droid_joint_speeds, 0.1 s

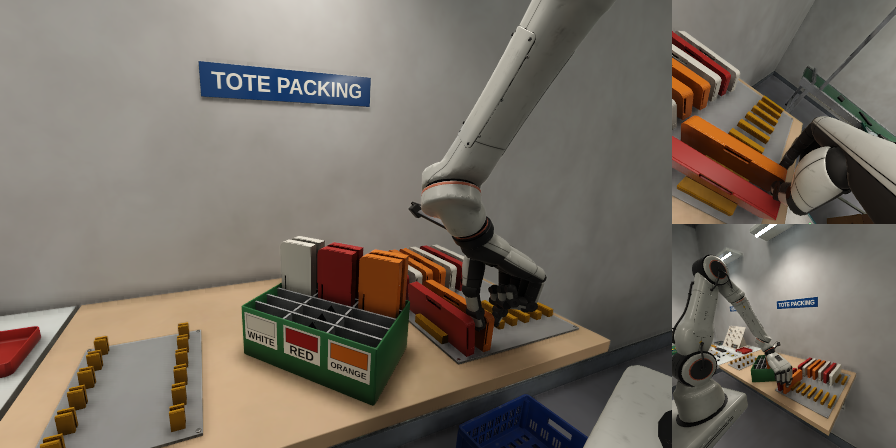R joints 10 14 135 -66 60 124, 398 -201 67, 0 -1 -100, -35 -94 1, 5, tips 21 48 176, 23 86 178, 9 62 102, -14 57 90, -30 56 81. Torso joints 542. Base. Camera 146 399 395, 74 -62 -24, -64 -77 2

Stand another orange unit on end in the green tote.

[-0.01, -0.04, 0.02, -0.02, 0.00, 0.03, 1.00, 0.000, 0.000, 0.000, -0.007, -0.009, 0.004, 0.000, 0.001, -0.016, 0.001, -0.001, -0.016, 0.002, 0.005, -0.017, 0.000, 0.000, 0.000, 0.00]
